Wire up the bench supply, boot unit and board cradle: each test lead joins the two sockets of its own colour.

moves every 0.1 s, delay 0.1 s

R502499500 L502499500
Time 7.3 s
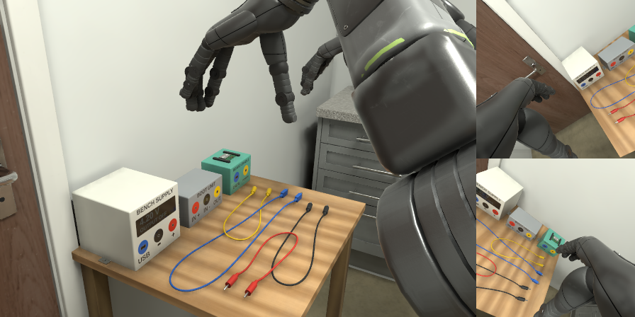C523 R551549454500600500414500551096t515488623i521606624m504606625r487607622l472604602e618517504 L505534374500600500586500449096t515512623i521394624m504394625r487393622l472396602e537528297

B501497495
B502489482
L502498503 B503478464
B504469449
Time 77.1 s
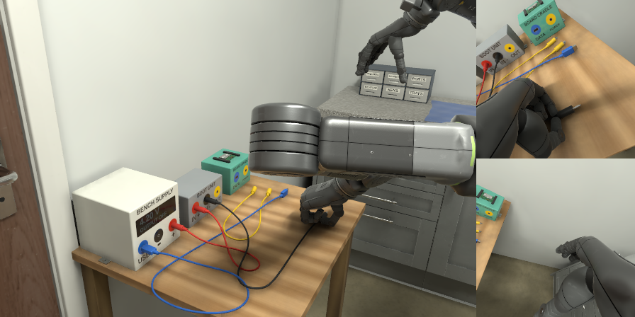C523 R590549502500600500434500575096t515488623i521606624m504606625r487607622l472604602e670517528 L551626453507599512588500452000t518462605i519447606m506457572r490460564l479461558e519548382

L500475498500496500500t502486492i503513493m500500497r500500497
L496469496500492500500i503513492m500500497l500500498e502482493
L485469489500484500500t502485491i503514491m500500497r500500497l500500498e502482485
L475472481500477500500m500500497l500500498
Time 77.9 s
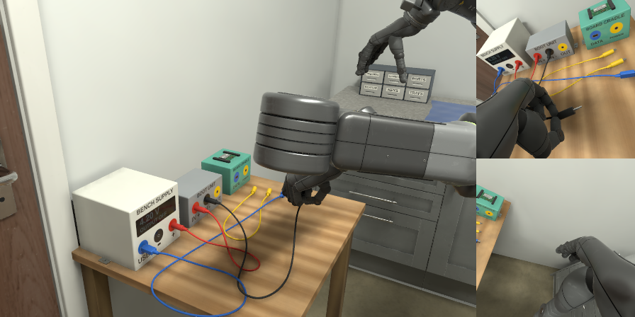C523 R590549502500600500434500575096t515488623i521606624m504606625r487607622l472604602e670518528 L536608443500599514600501494000t517462606i519448607m506456565r491459558l479459553e521541370

L466498474499466502500l500499499e501501493
L467499475499466501500r499499499e501503496
L467499475499467501500e501503495
L466499475498467502500t504480487i504519486m500499499r500498499l500500499e500503496
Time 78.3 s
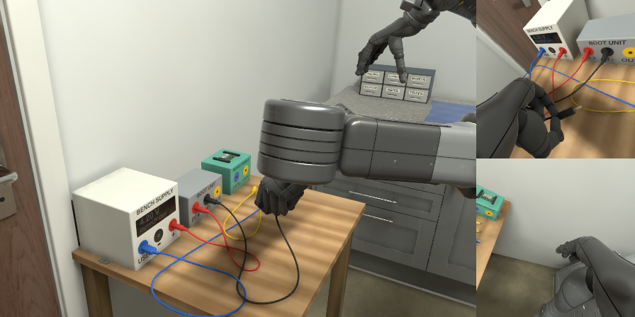C523 R590549502500600500434500575096t515488623i521606624m504606625r487607622l472604602e670517528 L521608432492599512591502542000t517462606i519448608m506455563r490458556l478458551e522542366

L465499474498466502500i504518487e500503497
L464499473498467501500t503484491i503515490m500499499e500502496
L463499473499469501500t502488494i502511493m500500499r500499499
L463500474499471501500t502490495i502510494
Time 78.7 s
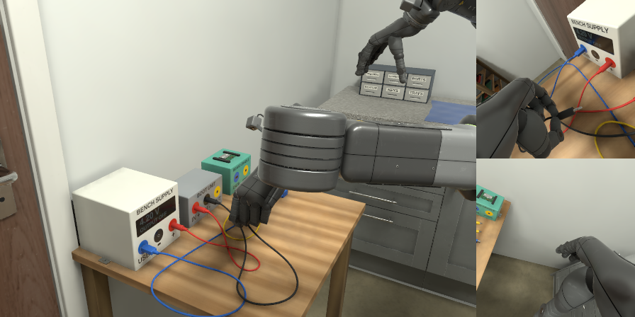C523 R590549502500600500434500576096t515488623i521606624m504606625r487607622l472604602e670518528 L506608421487599504561504579000t516462606i519448608m506454562r490457555l478458550e522543364

L466505479499476501500t502493496i501507496m500501501r500501501l501500501
L470510486498482501500t502495498i501505498m500501503r500502503l501501502
L478514495499488501500i501505497m500501505r500502504l501501503
L487514502500494501500t501494497l501501503
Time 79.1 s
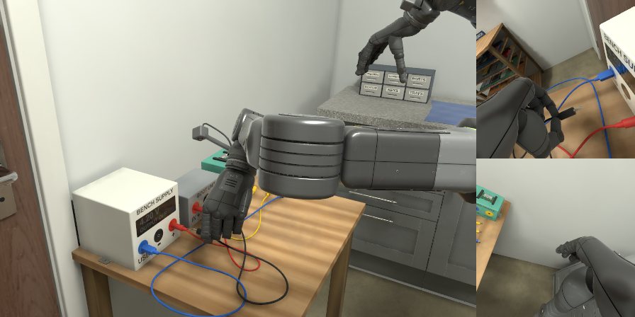C523 R590549502500600500434500575096t515488623i521606624m504606625r487607622l472604602e670518528 L491611412486599498529506595000t517463607i519448608m506455563r490457556l478458551e522546364

L494509503500497501500t502493496i501506496m500500503
Lt501492496i501507496
Li502507495
Lt502491495i502508495m500500499l500500499
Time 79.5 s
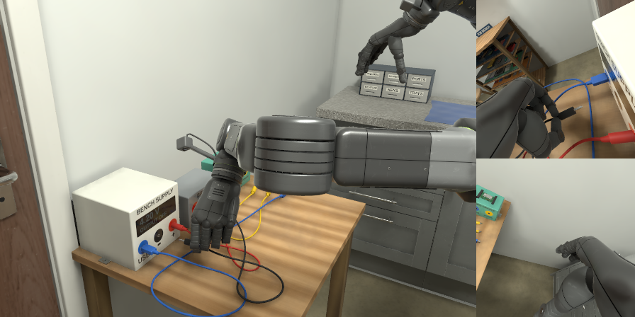C523 R590549502500600500434500575096t515488623i521606624m504606625r487607622l472604602e670518528 L487615413485599496523507597000t517463607i519448608m506456567r490458559l479459554e521547368

L500499500500501500500
L493500501500505499500t502490495i499508495m500500498r500499499
L486501503499509499500
L482502504499512499500t503489494i498509494m500500498r500499498l500499499e500497503
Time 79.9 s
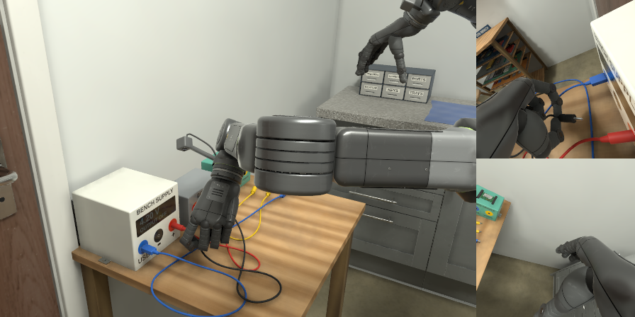C523 R590549502500600500434500575096t515488623i521606624m504606625r487607622l472604602e670518528 L485615413486599497526507596000t516463607i523449608m506456566r490458559l478459553e521547368

L483501505498513498500
L485500505499510499500t503488493i503511492m500499498r500500498l500499498
L489500506499506500500i502511493
L494498504
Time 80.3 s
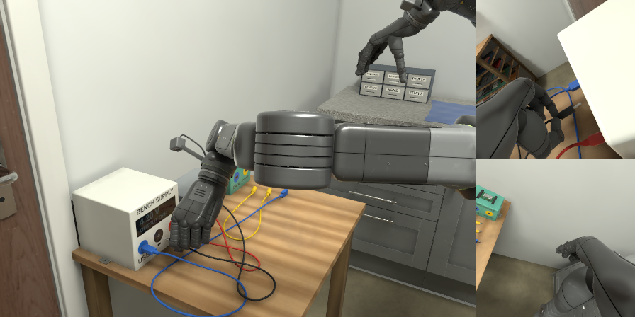C523 R590549502500600500434500575096t515488623i521606624m504606625r487607622l472604602e670517528 L478616415488599497541508591000t517463607i519448608m507456564r490457557l478458552e521546370

L499498502500501500500
hold
hold
L501500499500502500500
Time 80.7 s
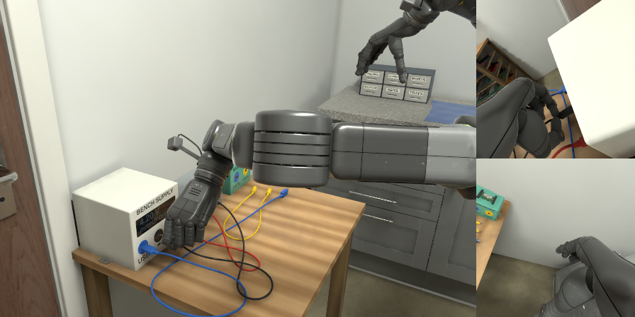C523 R590549502500600500434500575096t515488623i521606624m504606625r487607622l472604602e670517528 L476616416488599497543508590000t517463607i520448609m507455563r490458556l478458551e520546371

L501501499500505500500
L502501499
L502499499500502500500
hold
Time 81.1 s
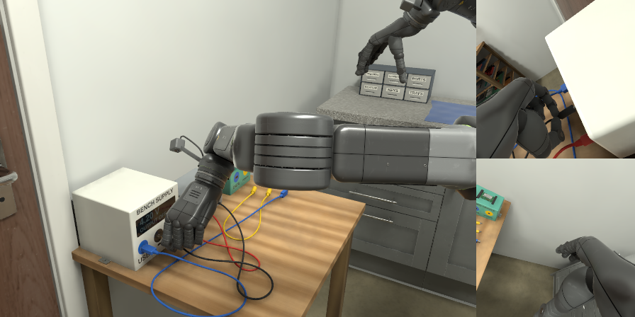C523 R590549502500600500434500575096t515488623i521606624m504606625r487607622l472604602e670517528 L476617415488599498547508588000t517463607i520448609m507455563r490458556l478458551e521547369

L501498500
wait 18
L500499501
L498499502
L497499502
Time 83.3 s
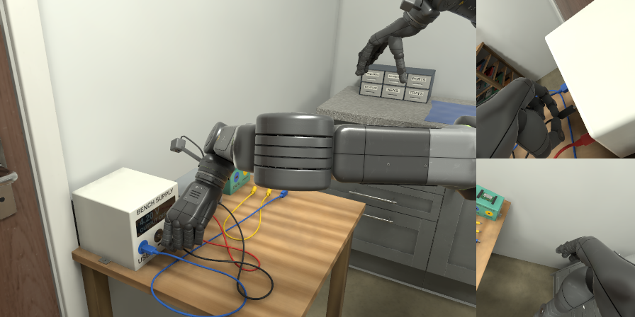C523 R590549502500600500434500575096t515488623i521606624m504606625r487607622l472604602e670517528 L476617416488599498548508588000t517463607i520448609m507455563r490458556l478458551e520547369

L497499502
L498497502
L498495502
L498494502
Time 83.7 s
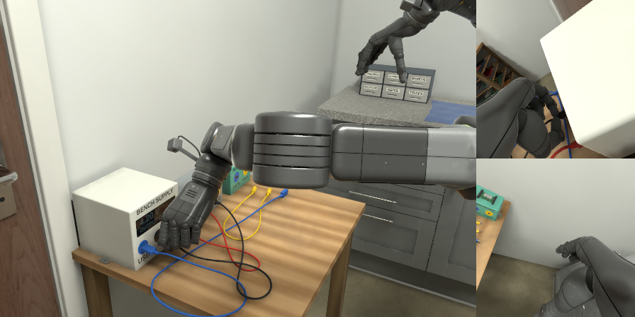C523 R590549502500600500434500575096t515488623i521606624m504606625r487607622l472604602e670517528 L474617416488599498548508588000t517463607i520448609m507455563r490458556l478458551e520547371

L497495503
Lt503486492i502513491
Lt503483490i502515489
L500498502500500500500t504481488i503517487
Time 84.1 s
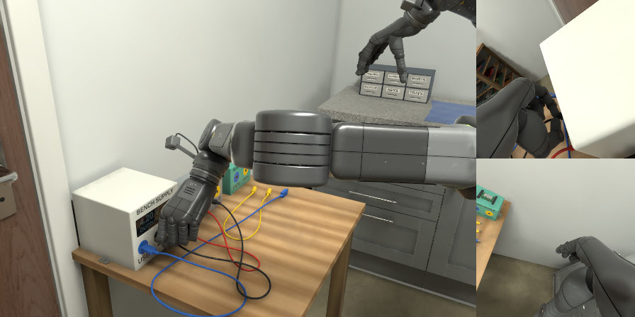C523 R590549502500600500434500575096t515488623i521606624m504606625r487607622l472604602e670517528 L474616417488599497547508588000t516463607i520448609m507455563r490458556l478458551e520546372

L500498501t504479486i504519485
L499498501t506475481i506523480
L498498502t506472477i506525476
L496498504t507471477
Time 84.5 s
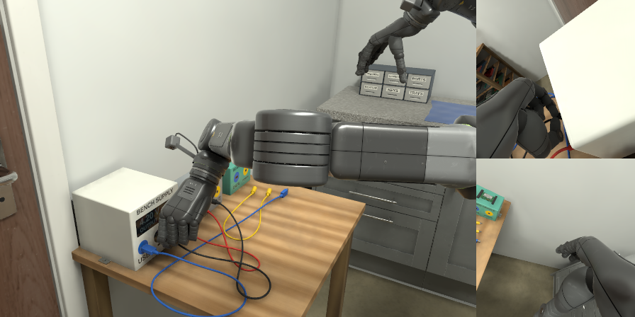C523 R590549502500600500434500575096t515488623i521606624m504606625r487607622l472604602e670517528 L474616417489599497547508588000t516462607i519448609m507455563r490458556l478458551e520546372

L496498504i507526476
L496497505i507526475
L495498506
L494498507
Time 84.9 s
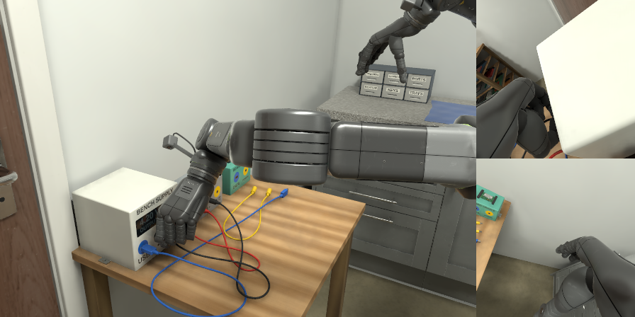C523 R590549502500600500434500575096t515488623i521606624m504606625r487607622l472604602e670517528 L472616418489599497547508588000t515461607i519448609m507455563r490458556l478458551e520547373

L493498508
L493498507
L493498506
L494498504
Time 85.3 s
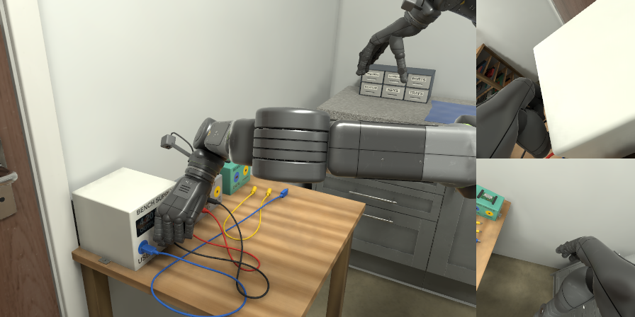C523 R591549502500600500434500575096t515488623i521606624m504606625r487607622l472604602e670517528 L472616418489599497547508588000t514461607i519447609m507455563r490458556l478458551e520547375

L497498501t506479484i505520483m500500502r500500502l500501501
L501498498t504494495i501505494m500501503r500503503l500501503e501495495
L501498498t503506500i499493498m500501509r500501505l501503506
L501498498t503507501i499491499m500501506r500501504l501502507
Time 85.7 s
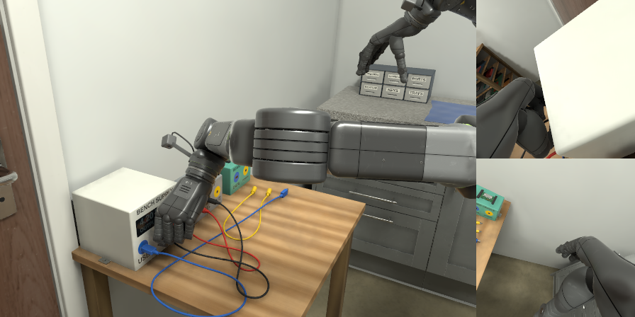C523 R590549502500600500434500576096t515488623i521606624m504606625r487607622l472604602e670517528 L472616418488599497547508588000t515461607i519447609m507455565r490458558l478459552e520546374

Lt503507501i499490500r500500503
Lt502505500i499495501m500500502r500500502
Li500499500m500500502r500500502
Lt500500499i500501500r500500502l500500501
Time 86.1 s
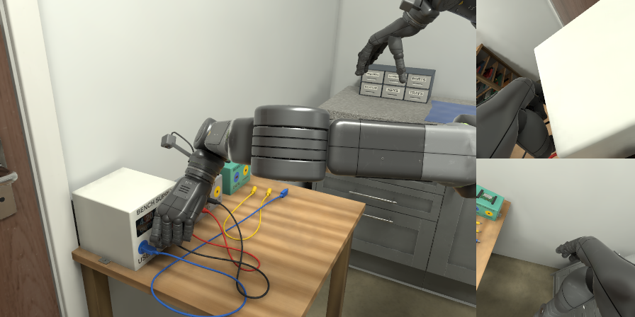C523 R590549502500600500434500576096t515488623i521606624m504606625r487607622l472604602e670517528 L471616418488599497548508588007t518468607i518437608m507456571r490459562l479461559e520546373

Lt499499500m500500502r500500502
Lt499498500r500500502
L502498499m500500502
hold
hold
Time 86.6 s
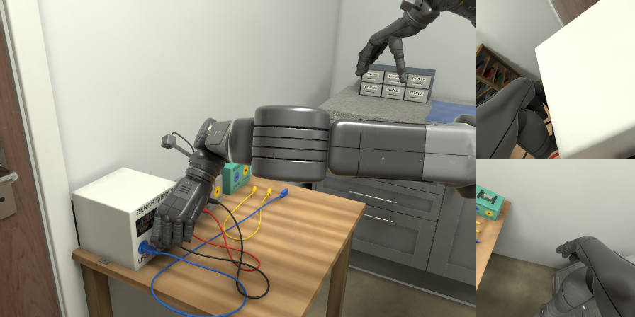C523 R590549502500600500434500575096t515488623i521606624m504606625r487607622l472604602e670517528 L472616418489599497548508588005t517468606i518438608m507456574r490459565l478461560e520546373

hold
L505489499
L509479498
L516471494500503500500
L525469493500508499500t500504500i500497500
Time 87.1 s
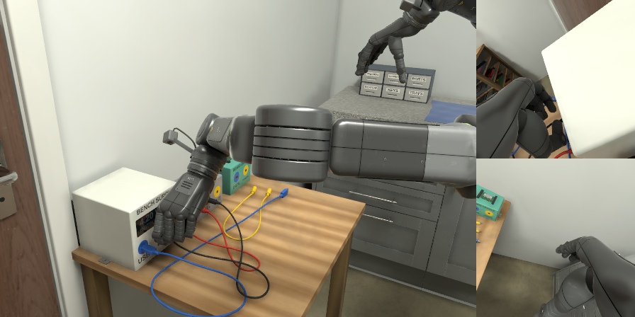C523 R590549502500600500434500575096t515488623i521606624m504606625r487607622l472604602e670517528 L473612417488599497547508588005t517467606i518438608m507456574r490459566l478461560e520544371

L536475505501515498500t499509500i499491500
L543484523501522498500t499514501i498486500e502494493
L546492539500528497500t497517505i497483505e501492507
L545498549500533496500t497517512i498483513e498491517
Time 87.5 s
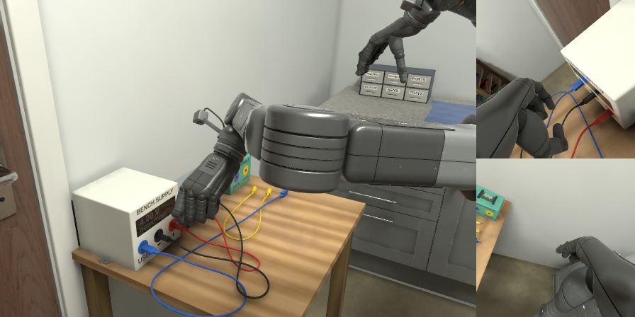C523 R590549502500600500434500575096t515488623i521606624m504606625r487607622l472604602e670517528 L486603420490599501564506576017t517475606i517430608m507456574r490459566l478461560e522542363

L545502552499537495500t499515514i499489513e497493521
L544502553499539495500i500494509e497493523
L545501553499540495500i500498504e498493527
L545501552499539495500e498494527
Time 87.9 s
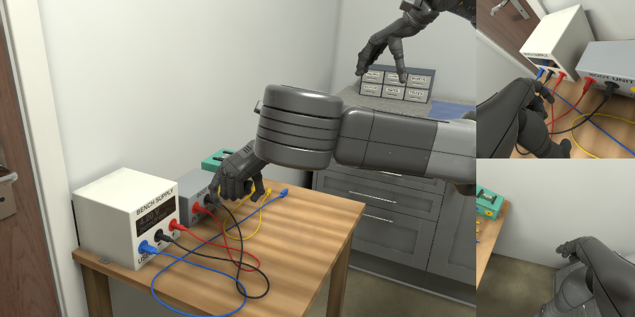C523 R590549502500600500434500576096t515488623i521606624m504606625r487607622l472604602e670517528 L505603441497600502594502534045t515494621i515413621m507456574r490459566l478461560e521539372

L544502553498538496500e499494532
L544502554498537497500e500494536
L541502550499532498500e502494536
L538502545501527499500
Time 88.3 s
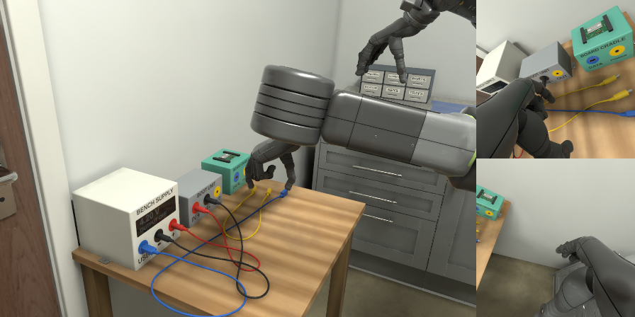C523 R590549502500600500434500575096t515488623i521606624m504606625r487607622l472604602e670518528 L524604463503600498598497480046t515495622i515412623m507456574r490459566l478461560e521536386

L533507538501521500500
L526513530501515500500
L516519518501509499500
L507522508
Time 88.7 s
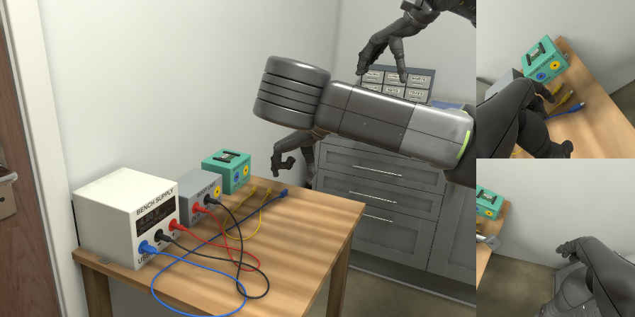C523 R590549502500600500434500575096t515488623i521606624m504606625r487607622l472604602e670517528 L538608479503600497586496450046t515495622i515412623m507456574r490459566l478461560e523536400

L501514501500501500500t499500500
hold
L501499500
Le501498502
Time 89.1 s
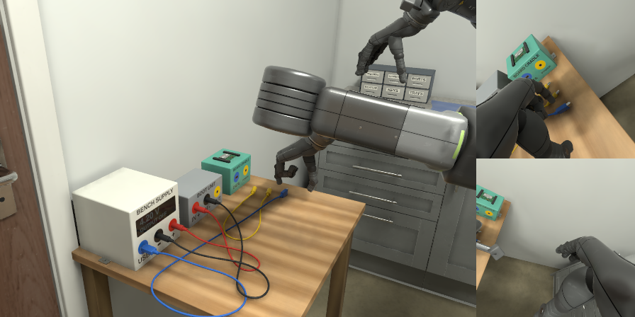C523 R590549502500600500434500575096t515488623i521606624m504606625r487607622l472604602e670517528 L539614481504600497584495446046t515495622i515412623m507456574r490459566l478461560e522540402

hold
hold
hold
hold
L500499499
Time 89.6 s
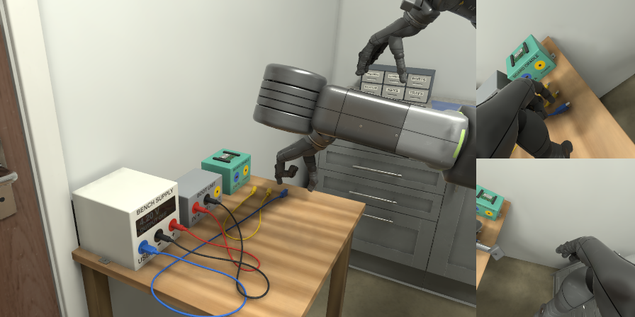C523 R590549502500600500434500575096t515488623i521606624m504606625r487607622l472604602e670517528 L539614481504600497584495447046t514495622i515412623m507456574r490459566l478461560e523539403

L499499499
hold
hold
hold
L501506499501501500500
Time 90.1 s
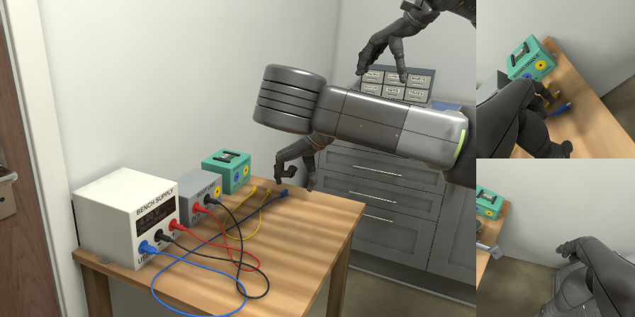C523 R590549502500600500434500575096t515488623i521606624m504606625r487607622l472604602e670517528 L539614481504600497584495447046t514495622i515412623m507456574r490459566l478461560e523539402

L502513499
L502516498
L501513499
L501508500
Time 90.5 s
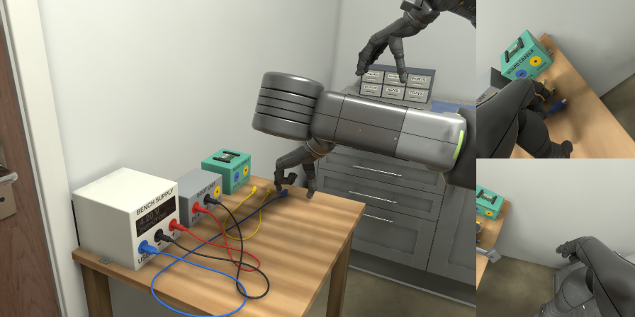C523 R590549502500600500434500575096t515488623i521606624m504606625r487607622l472604602e670517528 L539619481504600498584496446046t514495622i515412623m507456574r490459566l478461560e522542403

hold
L504500498
L507499495e501497501
L511499492
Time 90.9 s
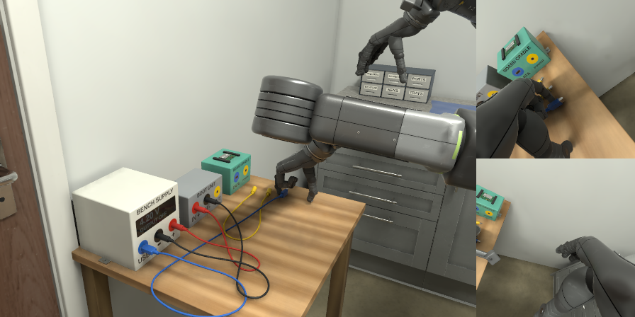C523 R590549502500600500434500575096t515488623i521606624m504606625r487607622l472604602e670517528 L540621481504600498584496446046t514495622i515412623m507456574r490459566l478461560e522544403

L513498490
L515500487
L515499486
L515499486
